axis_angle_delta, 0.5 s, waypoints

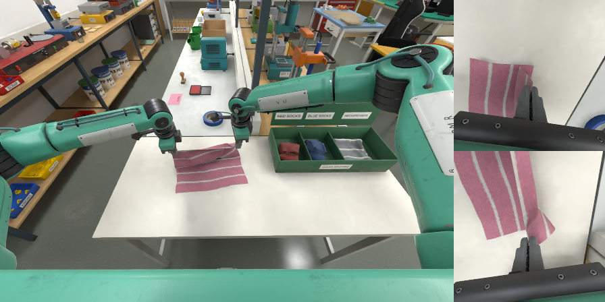R 624 -47 116, 4 1 -100, 99 14 4, 2. L 592 210 110, 13 1 -99, 98 15 13, 2. Base. Head 0 49. Camera 135 1 638, 66 0 -75, 0 -100 0

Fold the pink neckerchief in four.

right position: 5.7 0.9 0.7; rotation: -0.18 0.98 -0.03 1.9; gripper: 0.5
left position: 5.2 0.8 1.0; rotation: -0.10 0.99 -0.01 6.5; gripper: 0.0
base: 0.0 0.0 0.0
